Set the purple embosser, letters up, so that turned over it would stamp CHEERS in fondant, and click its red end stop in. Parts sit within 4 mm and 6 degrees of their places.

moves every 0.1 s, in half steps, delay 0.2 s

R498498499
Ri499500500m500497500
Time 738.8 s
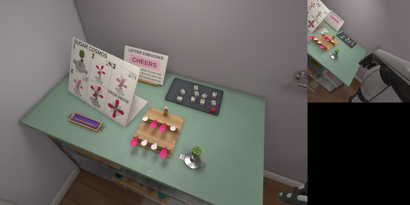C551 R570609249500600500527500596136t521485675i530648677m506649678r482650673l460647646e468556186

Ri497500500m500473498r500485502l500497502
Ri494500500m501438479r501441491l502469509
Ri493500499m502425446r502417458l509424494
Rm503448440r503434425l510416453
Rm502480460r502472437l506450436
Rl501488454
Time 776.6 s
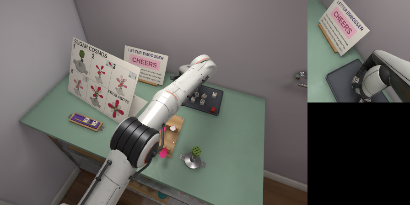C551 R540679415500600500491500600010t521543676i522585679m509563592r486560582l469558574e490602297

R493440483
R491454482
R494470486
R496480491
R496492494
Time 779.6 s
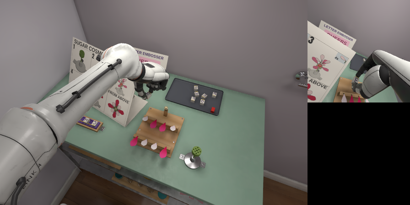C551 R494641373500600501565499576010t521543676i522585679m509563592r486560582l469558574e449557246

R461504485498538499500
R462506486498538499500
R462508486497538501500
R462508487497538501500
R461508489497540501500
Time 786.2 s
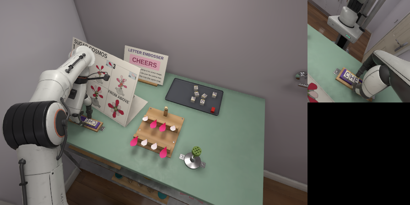C551 R420680364500600500464500407010t522542676i522585678m509563592r485560581l469558574e439584299

Rt500498500i500502500
Rt500497500i499502500
Rt500494500i499507500m500500502r500499502l500499502
Ri499508499m500500503
Rt500499500m500496506r501496505l501498507
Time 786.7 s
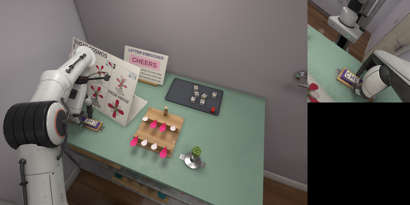C551 R421680364500600500464500407014t521540676i522588679m509563592r485560581l469558574e439585299

Rt500502500i500502500m500496507r500498508
hold
Rm499500503r500501505l501500502
Rm499501503r500500503l501500502
Rr500500503l500500503
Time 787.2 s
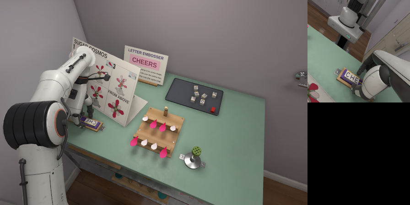C551 R421680364500600500464500407019t522537676i522596678m510559600r486557590l469556581e439585299

Rm500501502l500500502
R502496496m500501502
R502488496m500501502
R502478496m500502502
R504460496500494500500
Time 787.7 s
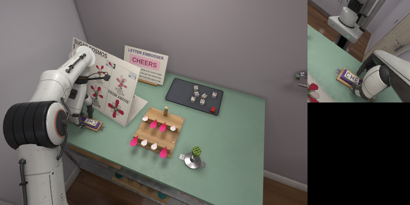C551 R421680364500600500464500407019t522537676i522596678m509560603r486557594l469556584e439585299

R510442494500488500500m500502502
R527426487500478500500m500501501
R547420479500468500500
R566430475498464499500
R577442476499464497500
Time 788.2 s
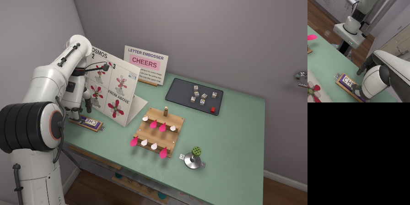C551 R425666362499600501476500403020t521538676i522596678m509562605r486557594l469556584e439581295

R581456480497464496500
R585462482497462496500
R585472487497462496500
R584480488497462496500
R585484491497462496500
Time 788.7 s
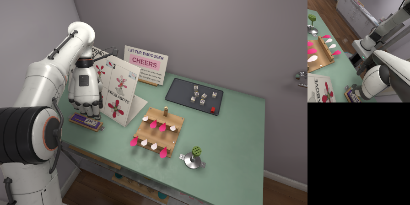C551 R446652358498600501511502401020t521538676i522596678m509562605r486557594l469556584e443574287

R585486496498462495500
R583488499498462495500
R580492500499462497500
R581494503499462497500
R582496505499460497500
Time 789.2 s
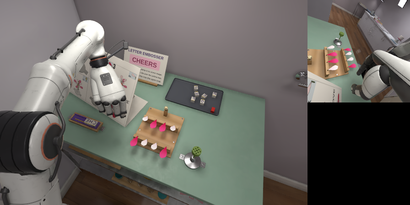C551 R468649357499600500544500410020t521538676i522596678m509562605r486557594l469556584e447570282

R579498508501462498500
R578500510502462496500
R577502512502462496500
R574504513501462498500
R577504516501460498500
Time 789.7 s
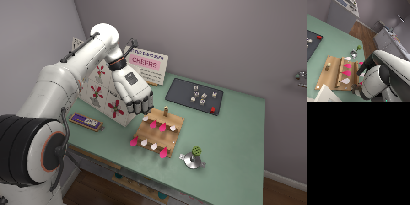C551 R489649360499600499573500432020t521538676i522596678m509562605r486557594l469556584e450568278

R574506517502460496500
R573508519504462497500
R574508522504462497500
R572508522504462497500
R571512524502462496500
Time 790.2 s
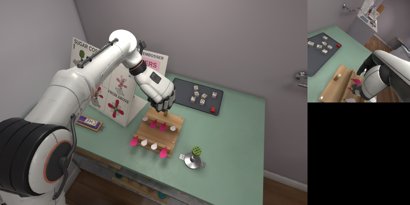C551 R509651365499600499592501462020t521538676i522596678m509562605r486557594l469556584e454567275

R572514527504462497500
R572514531503462499500
R572514531503462499500
R572516536504460497500
R572518538504460497500
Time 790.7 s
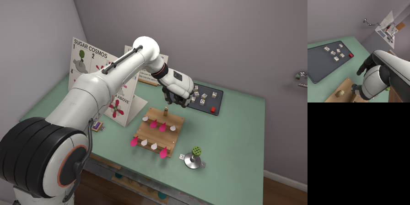C551 R528655373499600498600501496020t521538676i522596678m509562605r486557594l469556584e460567275

R570520539504462497500
R570522544505462498500
R571524547505462498500
R571526551504462497500
R571528555504462497500
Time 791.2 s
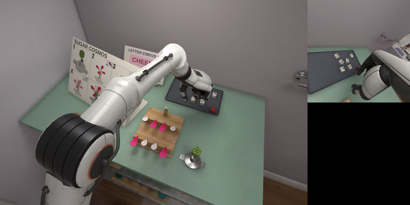C551 R547661385499600498595501532020t521538676i522596678m509562605r486557594l469556584e469573280

R570532562504462500500
R564536564504466500500
R550536556505472498500
R538534546505476498500
R523526530505484498500
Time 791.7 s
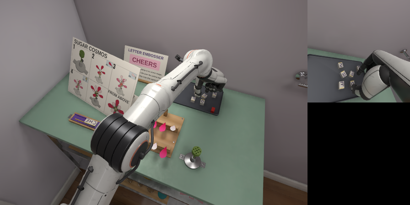C551 R564670401499600498579502562020t521538676i522596678m509562605r486557594l469556584e484589291

R513518515505492498500
R504508506
hold
hold
hold
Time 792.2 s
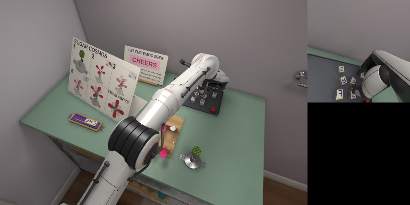C551 R569676407500600499572501569020t521538676i522596678m509562605r486557594l469556584e490599296

hold
hold
hold
R496496498
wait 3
R504506502500498500500
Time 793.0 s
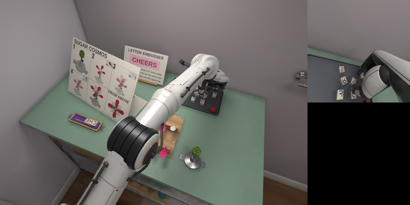C551 R569675407500600500572500569020t521538676i522596678m509562605r486557594l469556584e489598295

R508512506
R509520504
R505522503
R506516505
R507510508
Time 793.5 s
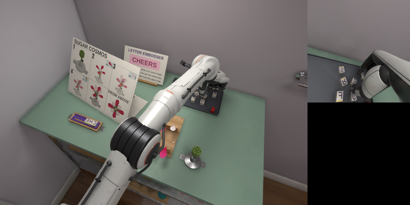C551 R570678408500600500571500570020t521538676i522596678m509562605r486557594l469556584e491601297

R510504507
R510498507
R502500501
R494502495
R493504492t500501500
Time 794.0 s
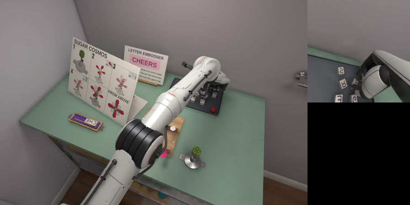C551 R572681410500600500571500570020t521537676i522596678m509562605r486557594l469556584e493607299

R496506496
hold
hold
hold
Rt500505500i500494500
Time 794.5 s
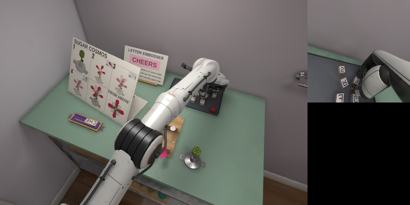C551 R572682409500600500572500570019t522538676i522596678m509562605r486557594l469556584e492605298

Rt500510500i501488500
Rt500511500i501487500
Rt499509500i500493499
Rt500502499m500500499r500500499
Rt501505498i501492497m500500496r500500496l501501497
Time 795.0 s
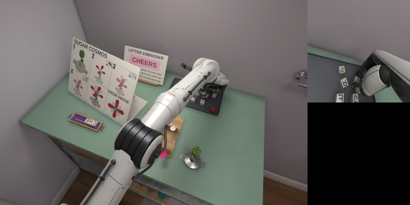C551 R572682410500600500572500570009t521544677i522588680m509562605r486557594l469556584e492605298

Rm500499495l501501496
Rt501506498i501494498m500500495r500500496
Rm500500495r500500496l501501497
Rm500500496r500500496l500501497
Rm500500496r500501496l500501497
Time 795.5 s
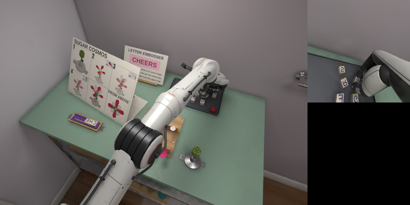C551 R572682409500600500572500570009t521543677i522586678m509562600r486557589l470557580e492605298

R497494496m500500496r500501496l500501497
R497484496m500500496l500501497
R497468496m500501497r500501497
R496452494
R486438479m500501499r499502499
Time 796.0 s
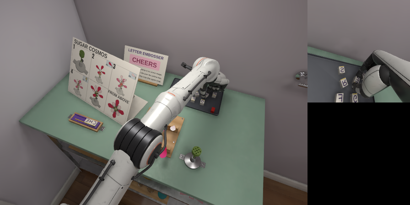C551 R571680409500600500572500570010t521543677i522586678m509562593r486558583l469559575e492604298

R467430459
R448430443
R436440436
R429450436
R422456436
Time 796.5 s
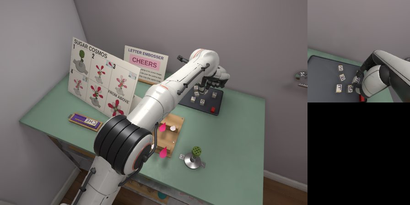C551 R564664400500600501572499570010t521543677i522586678m510564592r485560582l469559575e486589290

R417460438
R412464443
R409468445
R407472449
R408476452
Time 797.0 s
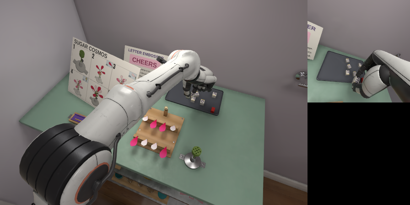C551 R542653384501600502572498570010t521543677i522586678m510564592r485560582l469559575e470568271

R403476453
R403480458
R399482461
R399486465
R397488469
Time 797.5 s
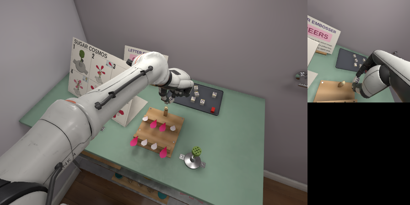C551 R516647371501600501572498570010t521543677i522586678m510564592r485560582l469559575e455559254

R394490471
R394494474496498503500
R394498478496494503500
R394500483498488504500
R395504486499486502500
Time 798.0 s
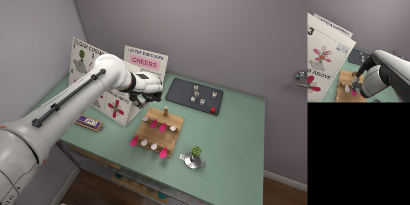C551 R488645363501600501571499570010t521543677i522586678m510564592r485560582l469559575e447556238

R392508488499484502500
R392512493498482504500
R392516497498480504500
R394520503498480504500
R394524505498480504500
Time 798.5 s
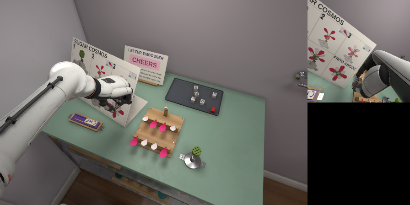C551 R460647360501600501561499579010t521543677i522586678m510564592r485560582l469559575e446556230

R399530510498480504500
R401538515498482504500
R403546519500482504500
R406554522501482503500
R421560523501482503500
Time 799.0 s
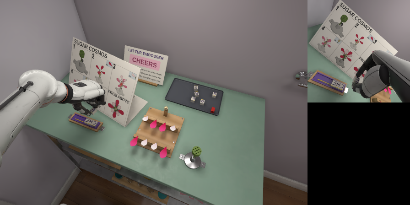C551 R432655362501600500546500589010t521543677i522586678m510564592r485560582l469559575e445556235

R437566522501484503500
R461562516501490503500
R479554510501494503500
R491542504503496504500
R497530501
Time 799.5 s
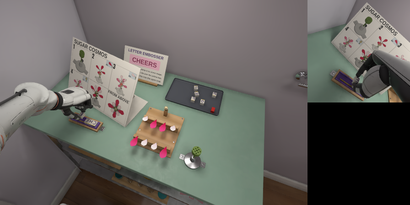C551 R415671367501600499535500594010t521543677i522586678m510564592r485560582l469559575e440557248

R500516500
R501506498t501507498i500496499r500501499
hold
hold
hold
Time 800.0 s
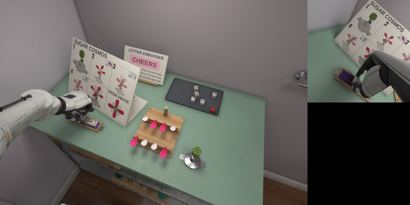C551 R414677368500600500533500594010t521544676i522587678m510564592r486560582l469559574e439558252

hold
hold
R505500498
hold
hold
Ri501494498
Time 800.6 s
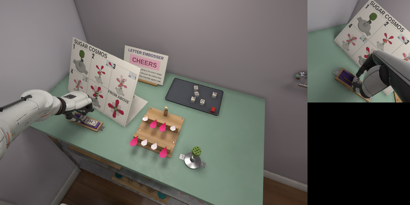C551 R415678368500600500533500594010t522544676i522587679m510564592r486560581l469559574e439558252

hold
hold
R502498496500498500500
R501500494
R503500495
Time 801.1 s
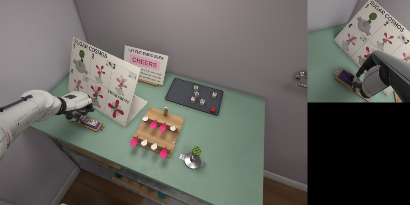C551 R415678368500600500533500594010t522544676i522587678m510564592r486560581l469559574e439558252

R502498496
hold
hold
R501502498
R502508496
R504510497
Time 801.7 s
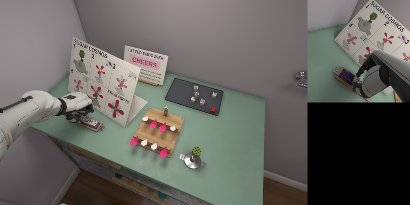C551 R415678367500600500533500595010t522544676i522587678m510564592r486560581l469559574e439558251

R506508496
R509506496
R509502496t500504499i500496499
Rt500501500i500499500
R504498497t500499500i500501500
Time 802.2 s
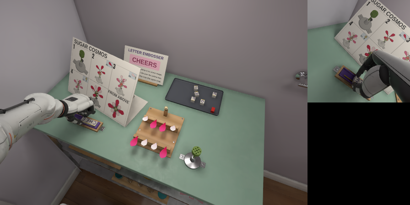C551 R416680367500600500532500595010t522544676i522587678m510564592r486560581l469559574e439558252

Rt500499500i500501500
Rt500498500i500502500
Rt500498500i500502500
Rt500495500i499506500m500499502r500499502l500499502
Rt500497500m500497505r500500504l501497504
Rm500499504r500500505l500499503
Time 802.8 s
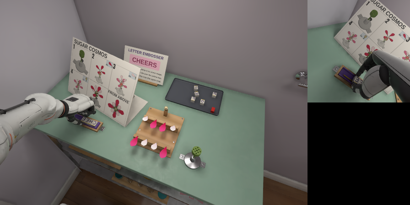C551 R416680366500600500533500595014t521541676i522590678m510564592r486560581l469559574e439558252

Rm499500503r500500505l500500502
Rm499500503r500500504l500500502
Rl501500503
Rm500500503r500500503
Rm500500503l501500502
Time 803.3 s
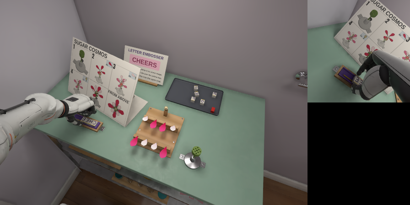C551 R416680366500600500533500595019t521538676i521595679m509562597r486560588l469557579e439558252

Rm500500503r500499502l500500502
Rm500500503l500500502
R501490498m500500503r500499501l500499502
R502476496i500498499m500501504r500498502l501499502
R504454496t500501500r500499501
R509436496i500499500r500499501
